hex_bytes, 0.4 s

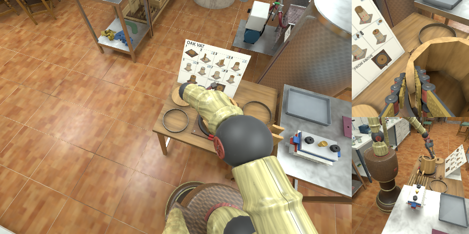R 224 783 500, 62 72 33, 40 8 -91, 14. Base. Camera 1760, 0 90 44, 100 0 0

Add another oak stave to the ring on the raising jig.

7FA80980C7F68017F6CB2800800800
